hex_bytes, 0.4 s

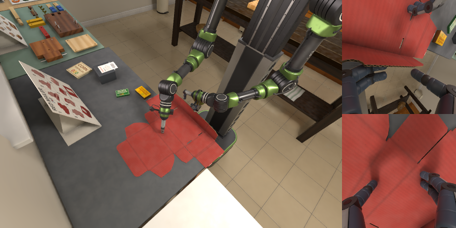R 27 846 560, 0 100 1, 10 -1 99, 91, tips 0 -56 145, 12 52 147, -12 53 146. L 163 790 682, -43 82 38, -69 -57 44, 44, tips 0 31 130, 12 -30 130, -12 -30 131. Base. Camera 864, 7 80 59, 100 -8 0

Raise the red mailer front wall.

8008008008008008006498008127FA80080080080080080098F7CF8B187075DA1FABB8008008008007F380A800800800800800800
